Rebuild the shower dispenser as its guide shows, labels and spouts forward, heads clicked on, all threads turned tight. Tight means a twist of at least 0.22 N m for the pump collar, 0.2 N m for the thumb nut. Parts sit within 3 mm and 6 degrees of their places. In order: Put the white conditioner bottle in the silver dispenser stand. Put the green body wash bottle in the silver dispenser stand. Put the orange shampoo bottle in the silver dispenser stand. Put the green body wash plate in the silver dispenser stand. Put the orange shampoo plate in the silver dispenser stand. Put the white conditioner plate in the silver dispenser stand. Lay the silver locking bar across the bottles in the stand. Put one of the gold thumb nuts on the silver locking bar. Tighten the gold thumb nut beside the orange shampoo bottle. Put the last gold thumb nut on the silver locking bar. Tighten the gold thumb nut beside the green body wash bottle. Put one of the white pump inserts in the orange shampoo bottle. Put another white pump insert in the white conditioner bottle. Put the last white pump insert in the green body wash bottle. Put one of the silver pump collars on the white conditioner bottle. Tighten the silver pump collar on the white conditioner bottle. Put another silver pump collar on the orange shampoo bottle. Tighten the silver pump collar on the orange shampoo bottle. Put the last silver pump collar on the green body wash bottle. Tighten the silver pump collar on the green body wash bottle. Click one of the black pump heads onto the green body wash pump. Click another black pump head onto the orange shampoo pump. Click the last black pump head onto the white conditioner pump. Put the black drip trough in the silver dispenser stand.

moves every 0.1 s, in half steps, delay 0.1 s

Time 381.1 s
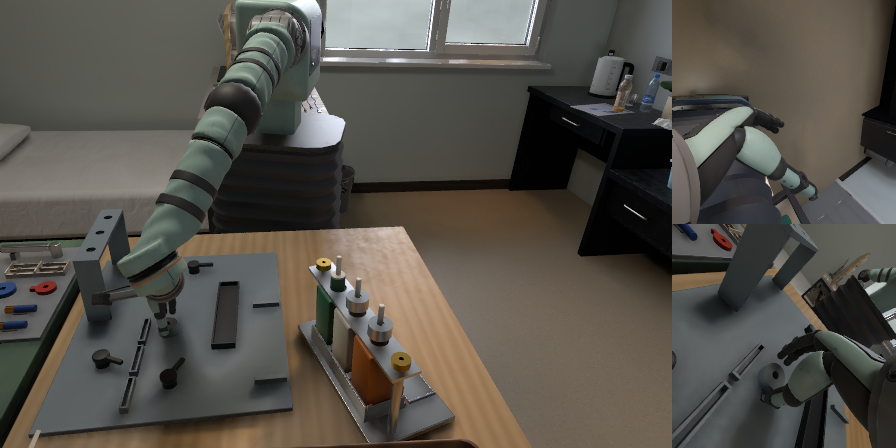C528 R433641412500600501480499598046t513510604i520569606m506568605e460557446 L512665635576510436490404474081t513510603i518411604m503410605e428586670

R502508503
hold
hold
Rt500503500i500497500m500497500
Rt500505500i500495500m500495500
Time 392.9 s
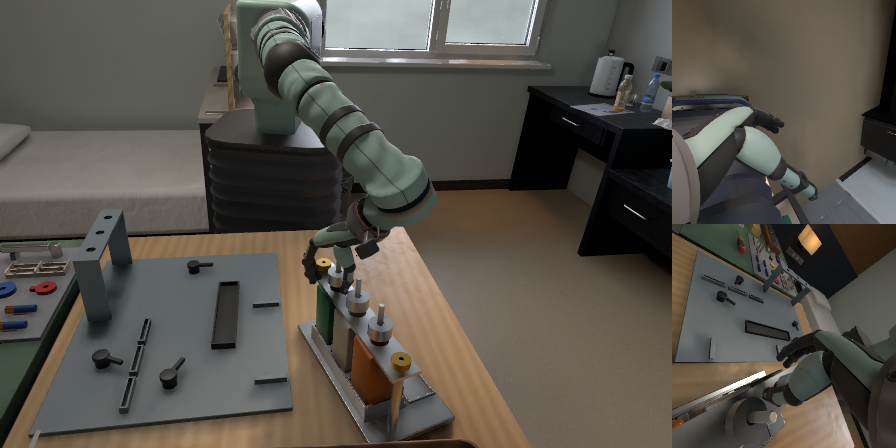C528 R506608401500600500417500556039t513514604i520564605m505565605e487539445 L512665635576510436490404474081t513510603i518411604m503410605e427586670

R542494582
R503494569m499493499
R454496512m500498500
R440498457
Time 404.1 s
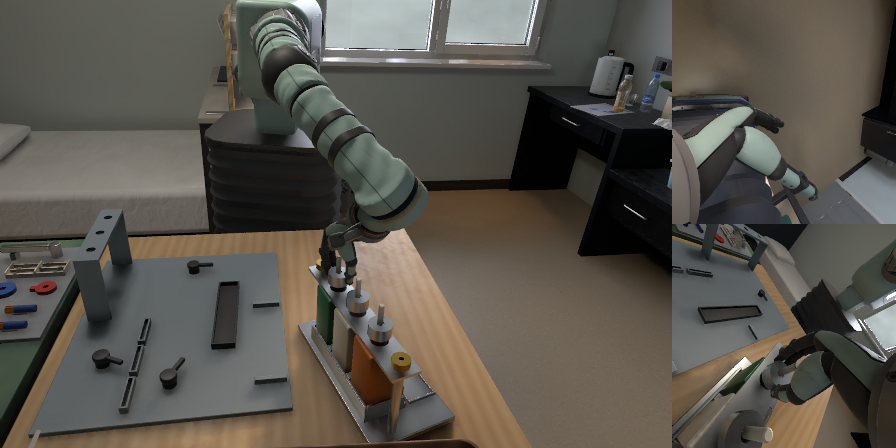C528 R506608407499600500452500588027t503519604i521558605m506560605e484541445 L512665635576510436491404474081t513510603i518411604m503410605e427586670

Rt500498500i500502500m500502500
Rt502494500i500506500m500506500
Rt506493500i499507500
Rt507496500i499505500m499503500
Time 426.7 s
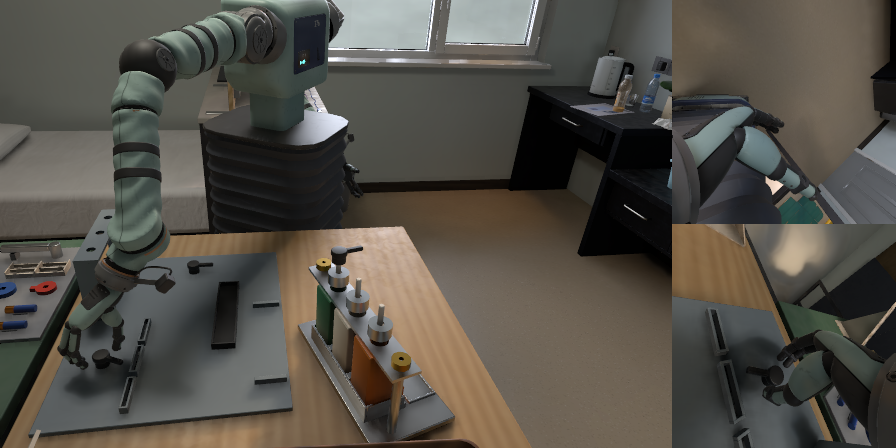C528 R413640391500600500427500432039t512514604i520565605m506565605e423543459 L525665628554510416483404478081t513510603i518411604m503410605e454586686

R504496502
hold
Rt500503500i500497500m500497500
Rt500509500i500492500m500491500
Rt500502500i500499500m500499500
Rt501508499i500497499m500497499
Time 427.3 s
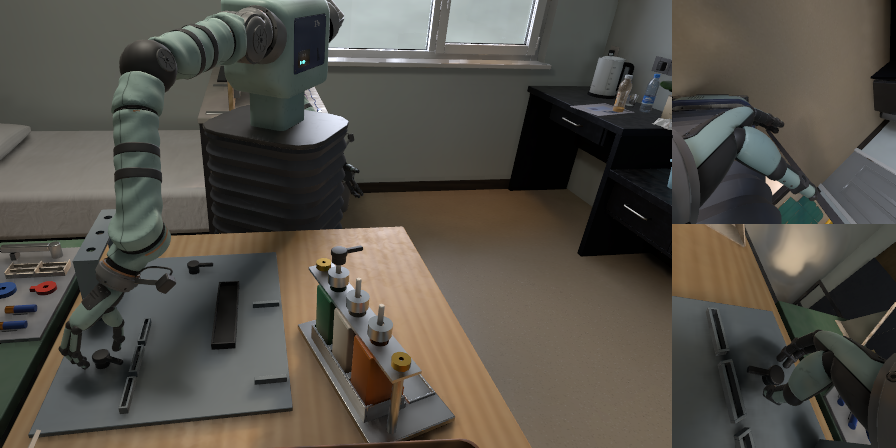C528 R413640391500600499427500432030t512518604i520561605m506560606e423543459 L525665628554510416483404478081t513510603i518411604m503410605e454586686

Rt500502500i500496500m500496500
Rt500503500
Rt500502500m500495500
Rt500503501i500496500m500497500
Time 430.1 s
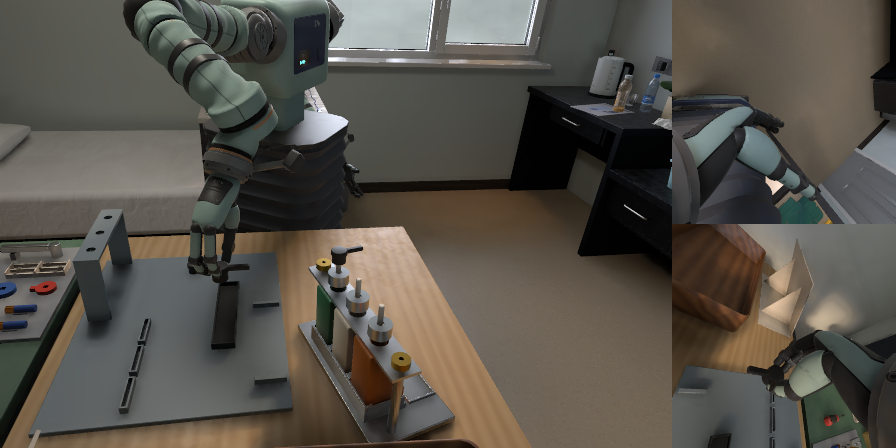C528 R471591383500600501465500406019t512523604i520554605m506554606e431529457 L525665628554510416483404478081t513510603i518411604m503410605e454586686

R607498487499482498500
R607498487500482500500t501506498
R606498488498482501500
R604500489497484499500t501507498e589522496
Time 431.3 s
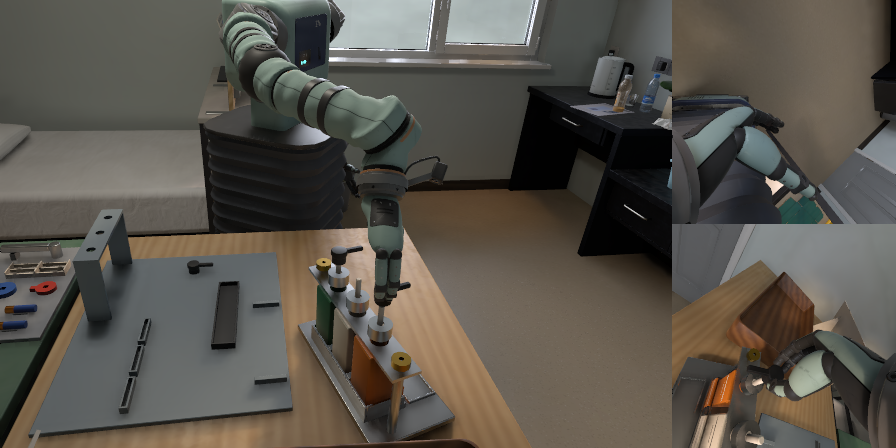C528 R520592377500600500493500400018t513523604i520554605m506554605e473543456 L525665628554510416483404478081t513510603i518411604m503410605e454586686

Rt500507499
R501496502t500506499i500497499m500497499
Rt500505499i500498499
Rt500504499m500498499
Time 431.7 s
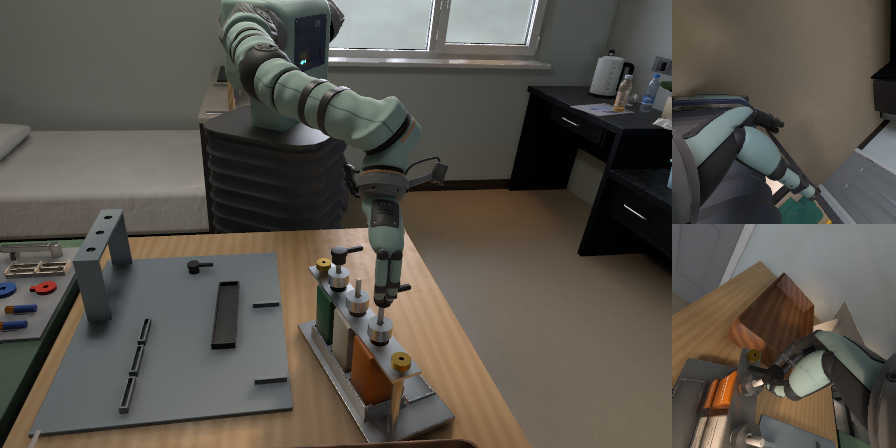C528 R520592376500600500493500400019t513523605i520554605m505554606e473543456 L525665628554510416483404478081t513510603i518411604m503410605e454586686

hold
hold
hold
R499496503t500506499m500497499e499492498
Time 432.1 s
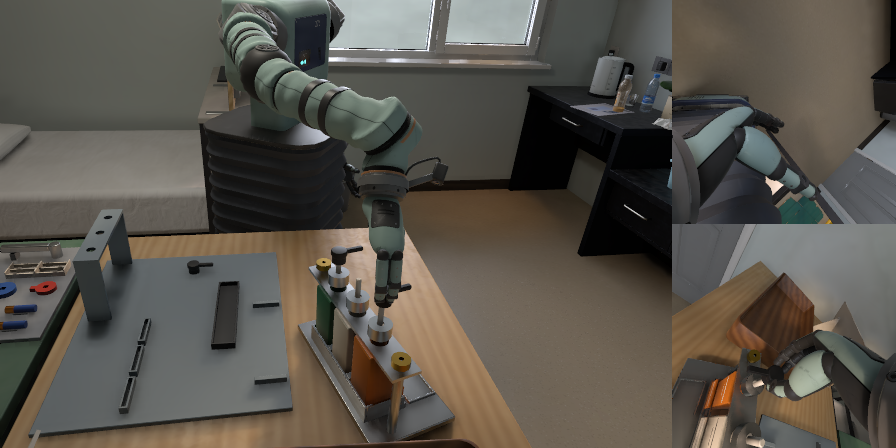C528 R520592376500600500492500400019t512522605i520555605m505554605e473543456 L525665628554510416483404478081t513510603i518411604m503410605e454586686

R497496502
Rt501507499i500497500m500496499
hold
hold
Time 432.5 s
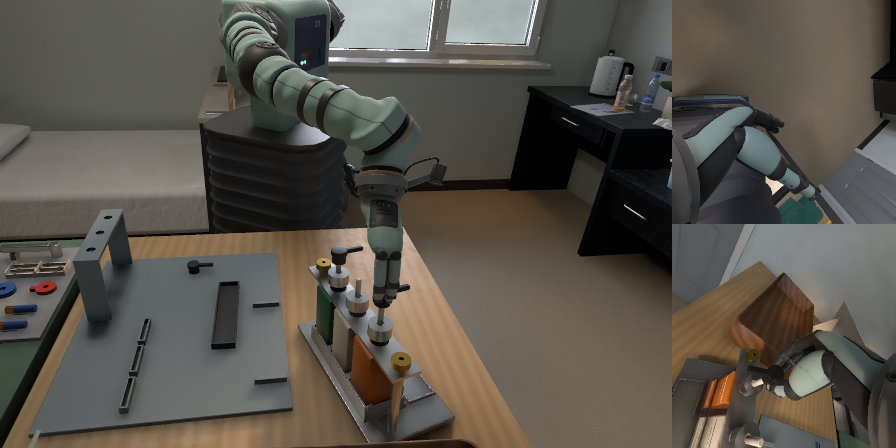C528 R520592376500600500493500400019t513523605i520555606m505554606e472542456 L525665628554510416483404478081t513510603i518411604m503410605e454586686

Rt500504499i499498499m500497499
hold
R500498504501498502500t500503499m500498499
R501502506501496502500i500499500
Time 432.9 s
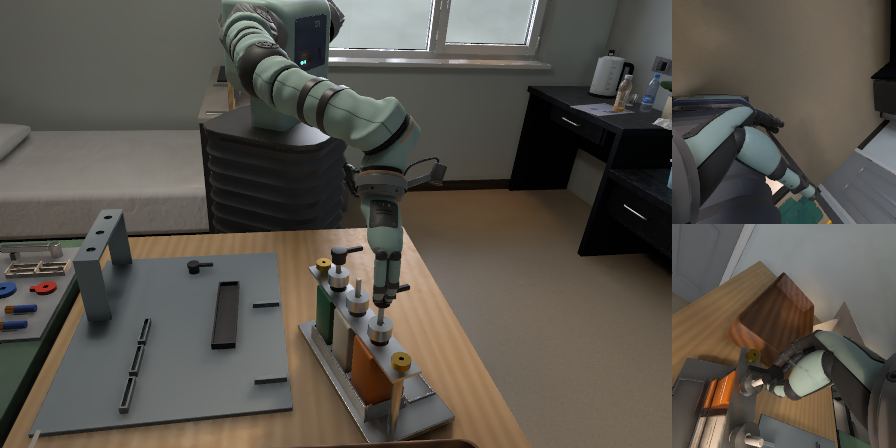C528 R520593377500600500493500400020t513522605i520555605m505554606e472542456 L525665628554510416483404478081t513510603i518411604m503410605e454586686

R500504504t500503499
R499504503t500505499i500498500
R501504502
R500502500
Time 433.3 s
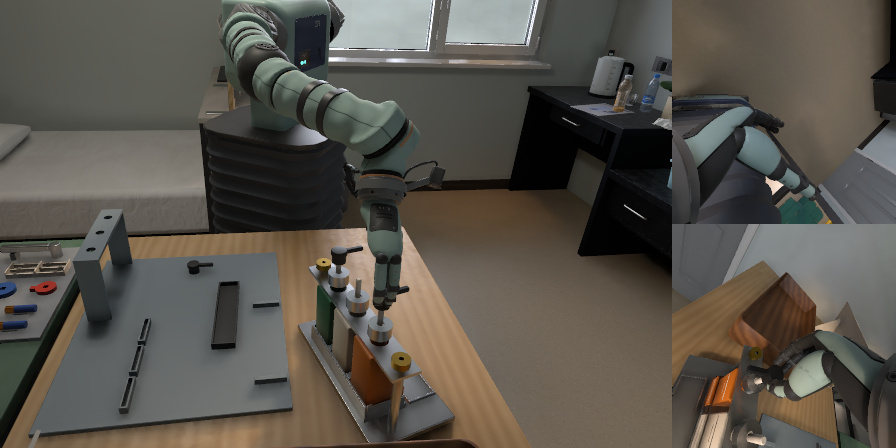C528 R520594377500600500494500400019t513522604i520555606m505554605e473543456 L525665628554510416483404478081t513510603i518411604m503410605e454586686

R500502500
hold
R500502500
hold
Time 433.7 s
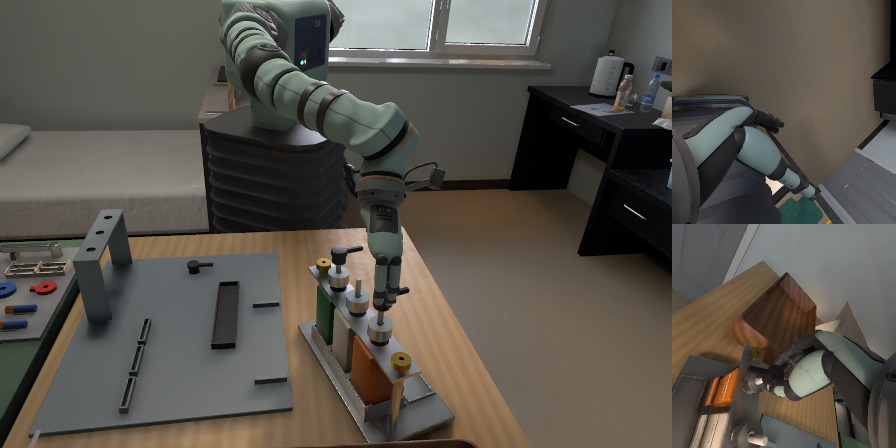C528 R520595377500600500494500400019t513522604i520555606m505554605e473543456 L525665628554510416483404478081t513510603i518411604m503410605e454586686

hold
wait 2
R502506499t501514496i499494498m500494498
R501512497t503527490i498487496m500488495
R501514497t505538480i497481492m499482491
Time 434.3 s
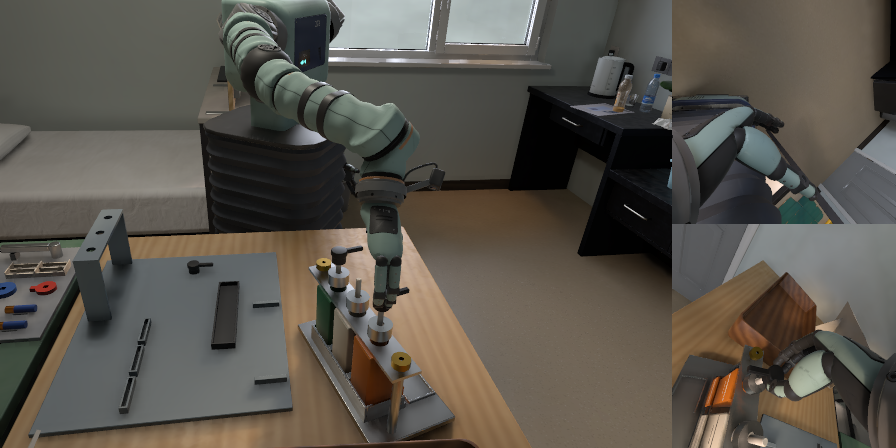C528 R520595377500600500494500400018t512523604i520554605m505554605e474543457 L525665628554510416483404478081t513510603i518411604m503410605e454586686

R501518494i497481492m499482491
R501518494m499482491
R501520494i497480492
R502522492t505535482i498481492
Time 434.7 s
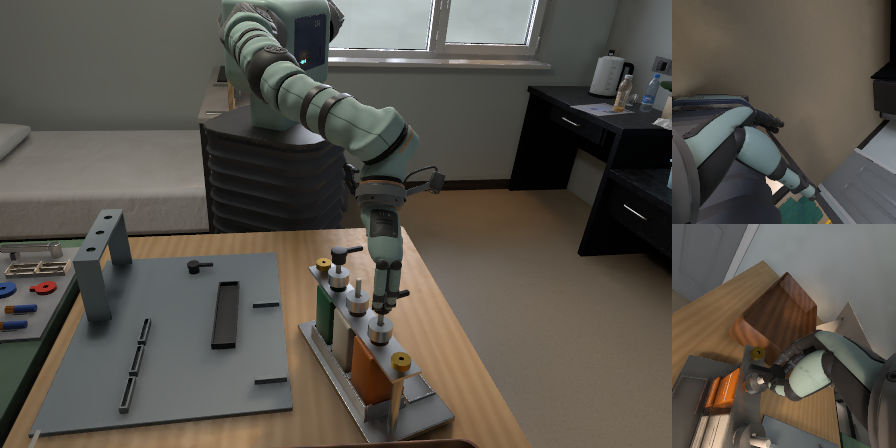C528 R520596377500600500494500400015t512525604i519554605m502553605e476544457 L525665629554509416483404479081t513510603i518411604m503410605e454586686

Rt505532484i499482493m504484493
R499520491t504531485m505486493
Rt502530487i497484494m504489495
Rt502528488i497486495
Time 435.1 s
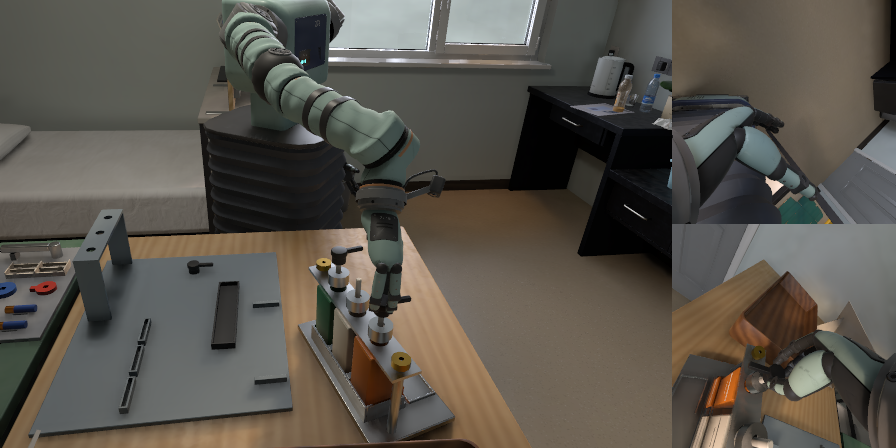C528 R520597376500600500494500400015t515524604i521554605m503550604e477545458 L525665629554509416483404479081t513510603i518411604m503410605e454586686

Rt500527489m501489495
Rt500525490i498487495m501490495
Rt500524491i498488496
Rm500491496
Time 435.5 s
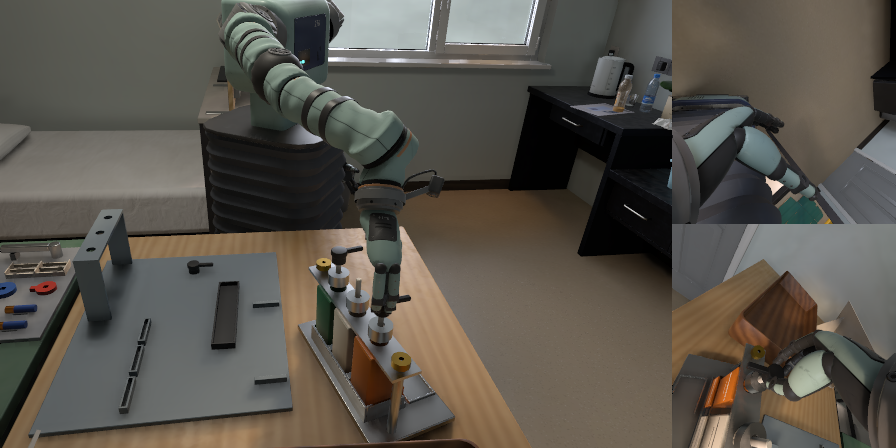C528 R520597376500600500494500400016t515523604i521553605m504551604e478545458 L525665629554509416483404479081t513510603i518411604m503410605e454586686

Ri498489497
Rt500526491m500490496
R503508498t501527490i497488496m501490495
R503502501
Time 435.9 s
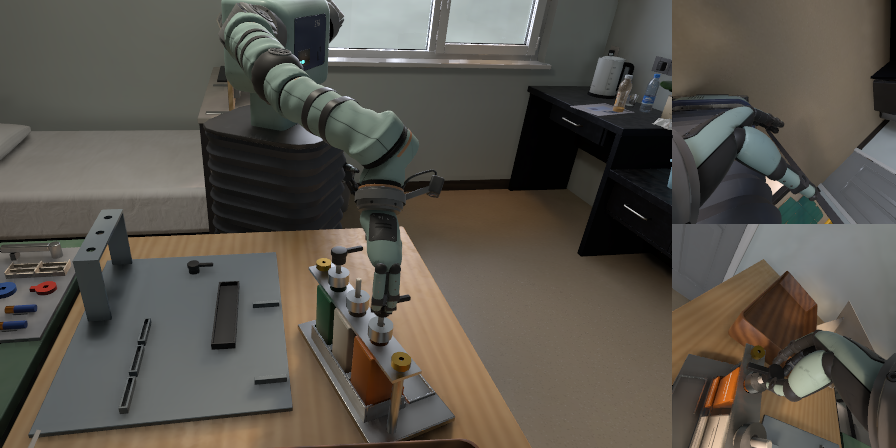C528 R520597376500600500494500400016t515524604i521554605m504551605e477545458 L525665629554509416483404479081t513510603i518411604m503410605e454586686

R501500502
R500496504t501524491i498488496
R500494504
R502492503t500520494i498490497m499490496
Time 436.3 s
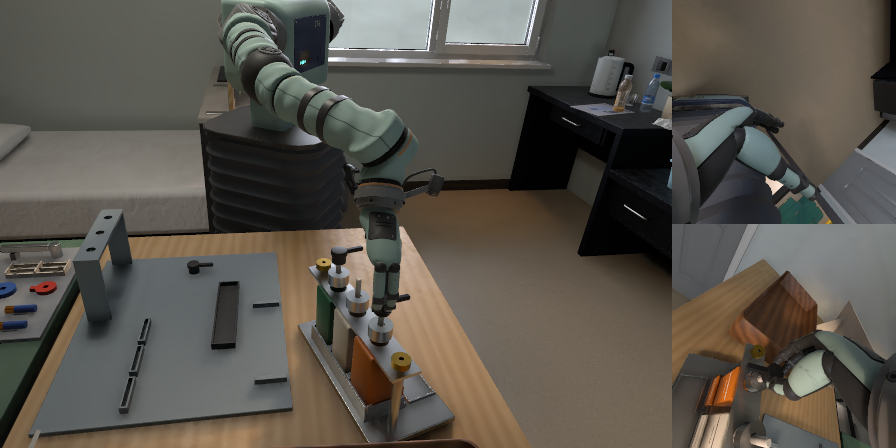C528 R520597377500600500494500400016t515524604i522554605m505552605e473544456 L525665628554510416483404478081t513510603i518411604m503410605e454586686

Rt500515496i498493498m499492497
Rt500516495i497492498m500492496
R500494504
Rt501517494
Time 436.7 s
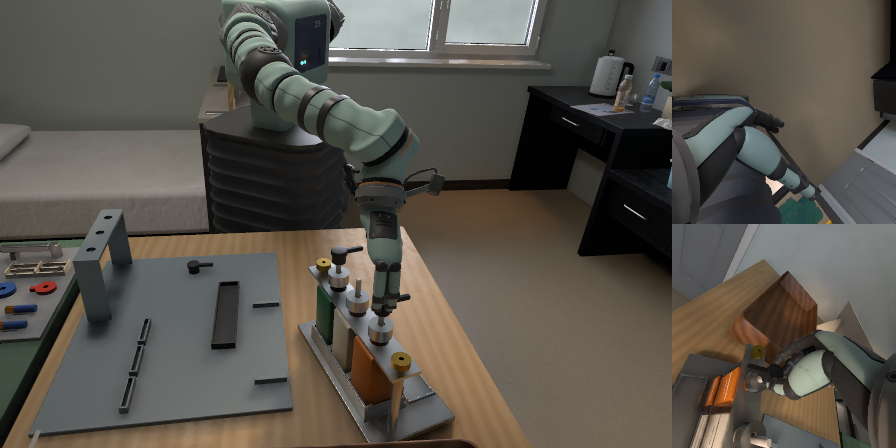C528 R520597377500600500494500400017t515524604i521555606m505552605e473544456 L525665628554510416483404478081t513510603i518411604m503410605e454586686

Rt501520493i498489496m500490495
Rt501523491i498488495m500488494
Rt502524491i498487496m500487494
Rt502525490i497487496
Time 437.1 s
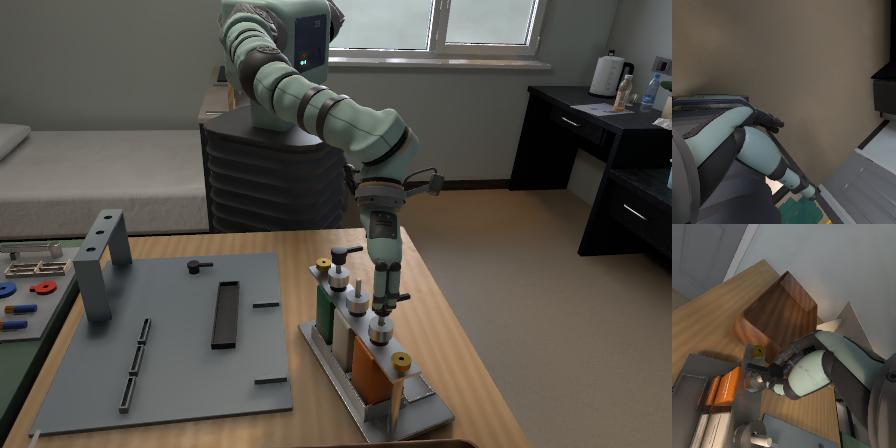C528 R520597377500600500494500400017t515524604i521554605m505552605e473543456 L525665628554510416483404478081t513510603i518411604m503410605e454586686

Rt501521493i498490497m499489495
Rt500507498i499496499m499496498
Rt500499500i500500499m500501500
Rt500498500i500501500m501502500
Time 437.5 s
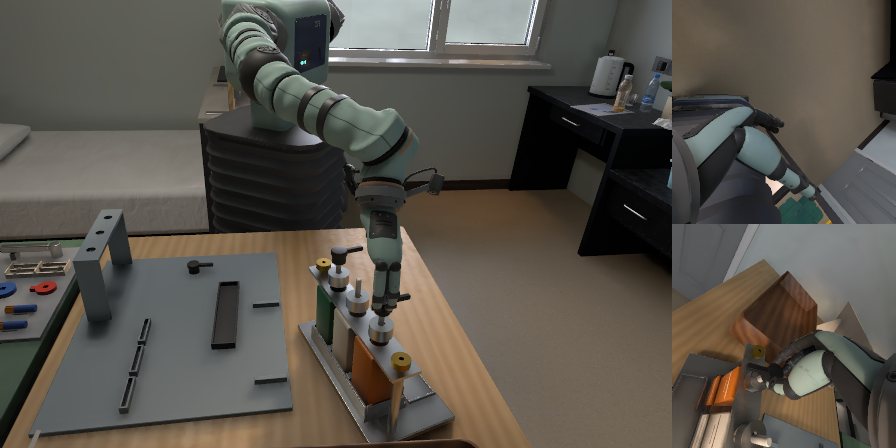C528 R520596377500600500494500400018t515523604i521555606m504553605e473543456 L525665628554510416483404478081t513510603i518411604m503410605e454586686

Rt500498500i500502500m501502500
Rt500498500i500503500m500503500
Rt500495500i500506500m500507500
Rt499492500i499508500m500510500
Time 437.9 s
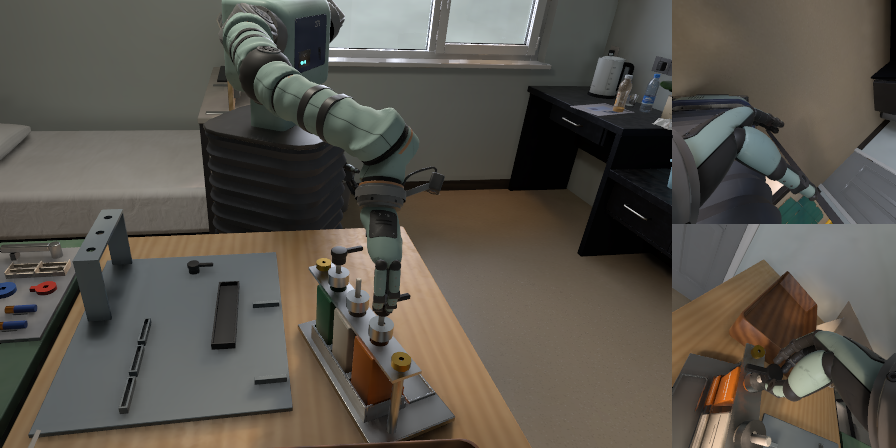C528 R520596377500600500494500400025t515520605i521559605m505556605e473543456 L525665628554510416483404478081t513510603i518411604m503410605e454586686

Rt498493500
hold
Rm500502500
hold
hold
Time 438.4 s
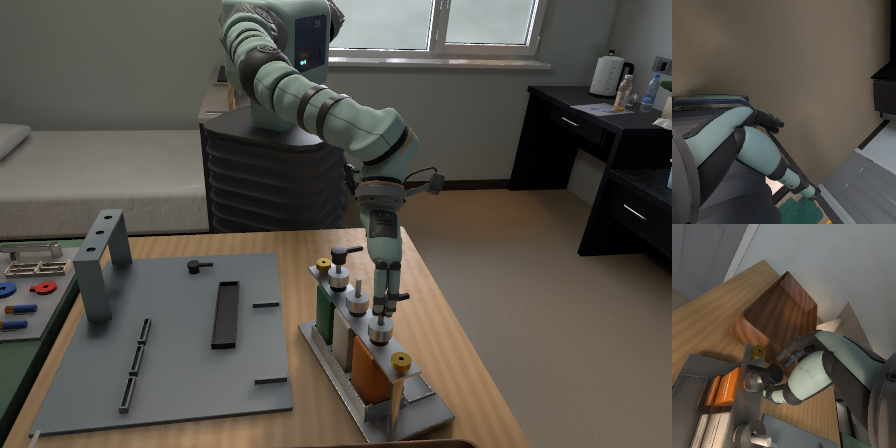C528 R520596377500600500494500400039t513514605i520565606m505565605e473543456 L525665628554510416483404478081t513510603i518411604m503410605e454586686

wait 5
R499494503
R499484503
R499472503
R490468511500506500500
R479472523502514499500
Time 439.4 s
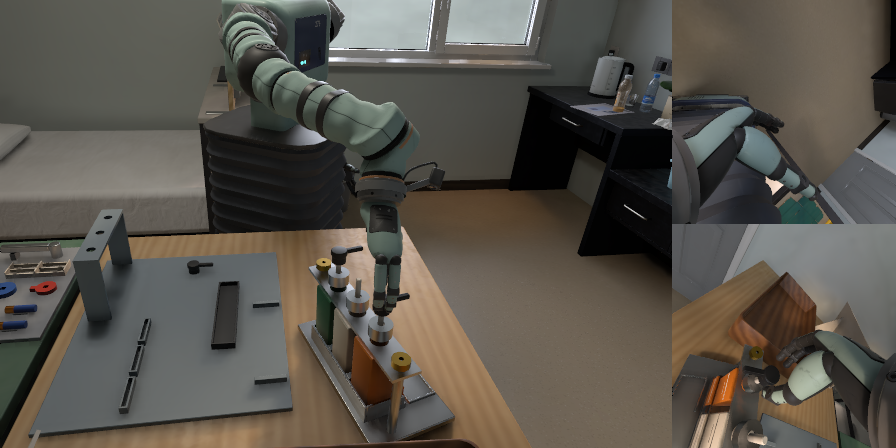C528 R520593377500600500494500400039t513514605i520565606m505565605e470541455 L525665628554510416483404478081t513510603i518411604m503410605e454586686

R465482534502524499500
R455494545501530502500
R449500551501534502500
R447500552500536500500
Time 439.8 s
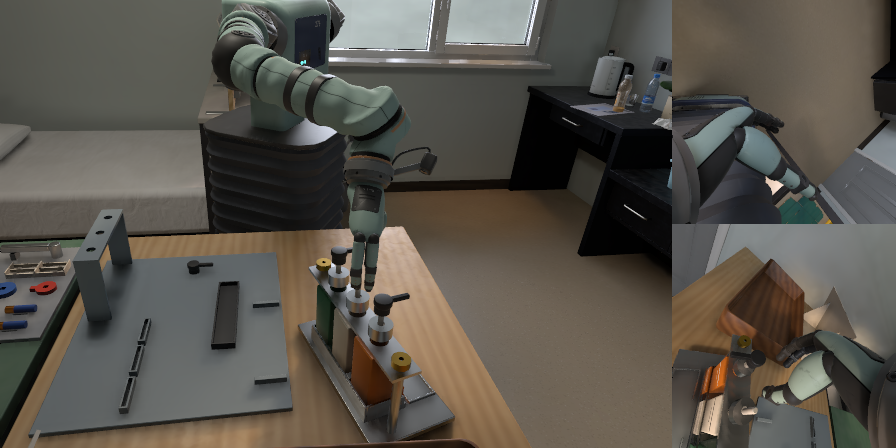C528 R511591385500600500475500403039t513514605i520565606m505565605e457536454 L525665628554510416483404478081t513510603i518411604m503410605e454586686

R446500553500538500500
R446500553503538501500
R447502552503538501500
R447502552501538502500
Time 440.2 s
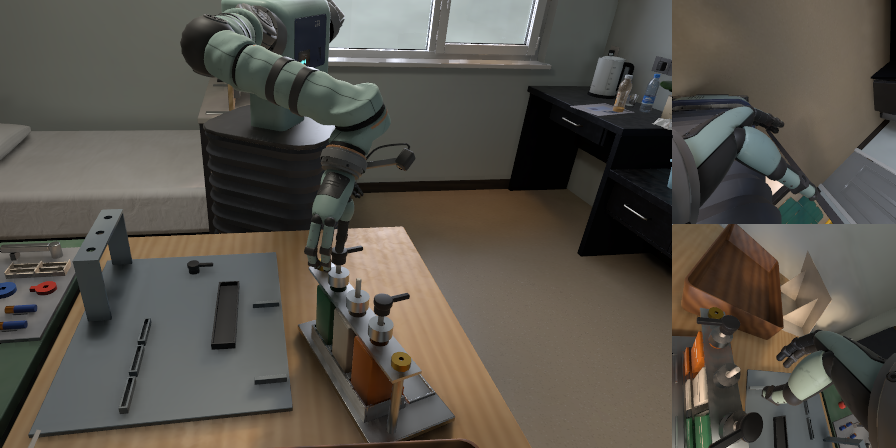C528 R499591396500600500449500414039t513514605i520565606m505565605e448530454 L525665628554510416483404478081t513510603i518411604m503410605e454586686

R447502552501536502500
R448502553503536501500
R447500554503538501500
R446500553501538502500
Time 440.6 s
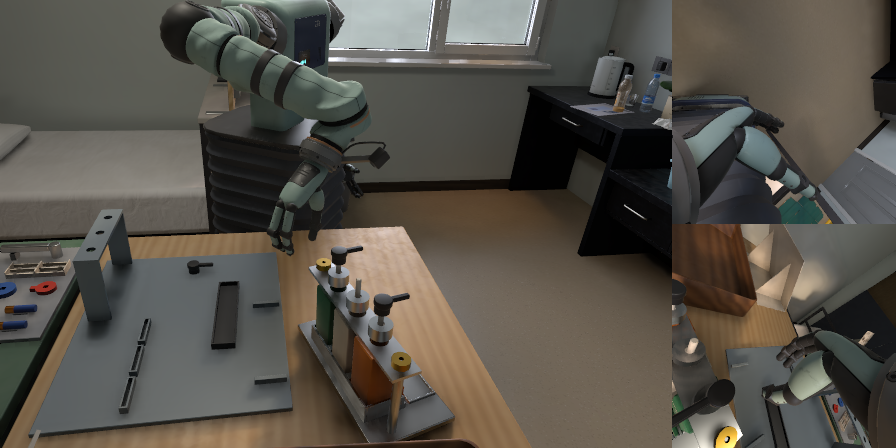C528 R488592407501600500427500431039t513514605i520565606m505565605e440526455 L525665628554510416483404478081t513510603i518411604m503410605e454586686

R447502552501538502500
R447502552503538501500
R447502552503538501500
R447502552501538502500
